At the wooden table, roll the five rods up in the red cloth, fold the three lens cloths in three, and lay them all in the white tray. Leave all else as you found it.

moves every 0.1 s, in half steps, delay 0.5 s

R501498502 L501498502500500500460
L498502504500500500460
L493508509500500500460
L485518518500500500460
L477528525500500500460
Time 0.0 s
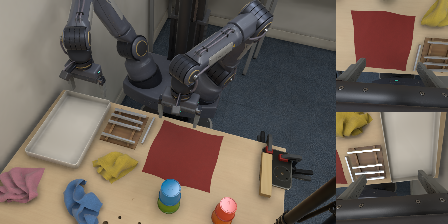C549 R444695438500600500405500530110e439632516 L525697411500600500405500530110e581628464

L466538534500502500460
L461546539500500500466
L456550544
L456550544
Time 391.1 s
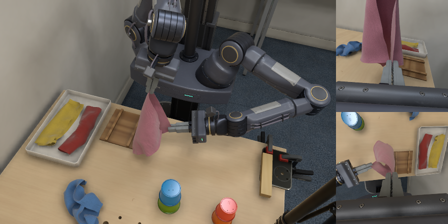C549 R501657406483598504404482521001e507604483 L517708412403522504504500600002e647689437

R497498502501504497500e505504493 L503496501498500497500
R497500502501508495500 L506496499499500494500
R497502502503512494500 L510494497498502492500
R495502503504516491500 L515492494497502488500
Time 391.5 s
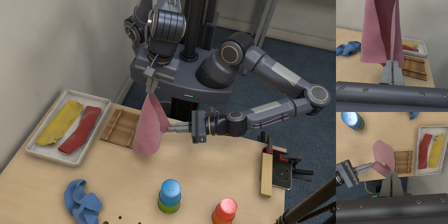C549 R501657406483598504404482521001e507604483 L517708412403522504504500600002e647689437

R495502503503518489500 L518492492498502485500
R495504503504520486500 L523490491496502481500
R495504503504524484500 L524488490495504480500
R494506501506526483500 L525484488496504477500
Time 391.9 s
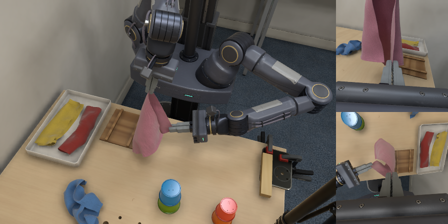C549 R500657406487599507405486527001e507605481 L519707411404527505505501600002e647685437

R494506501508528482500 L527484487496504477500
R495508503508530482500 L527484487495504475500e490440503
R495508503507530480500 L527484487495504475500e489442504
R495508503507528480500 L527482487496504477500e487442505
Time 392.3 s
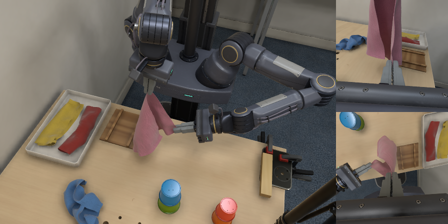C549 R499658406497599510408493539001e504605479 L523706409408538505507502600002e648672437

R495508503505528481500 L527482487496504477500
R497510502506528483500 L525482488496504477500
R497510502508530482500 L525480488495504475500
R497510502507530480500 L524480486496504474500
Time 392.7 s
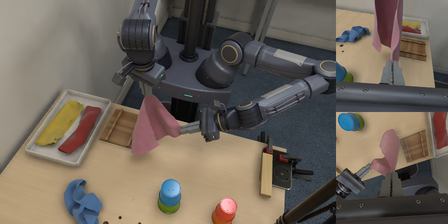C549 R499660406513598515418502557001e499606476 L529703405416554507510504599002e647659438

R498510501505530481500 L524480486496504474500
R498510501505528481500 L525480488495504475500
R499512503508528482500 L525478488495504475500
R499512503508528482500 L522478487496504477500
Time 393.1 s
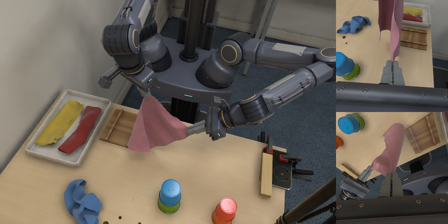C549 R498662406529595515432509573001e495606474 L535699402426567507514505599002e643647440

R501512502506530483500e491498501 L522478487496504477500
R501512502505530481500e492498502 L522478487495504475500
R501512502505528481500 L521478488495504475500
R500514500508528482500 L521478488495504475500
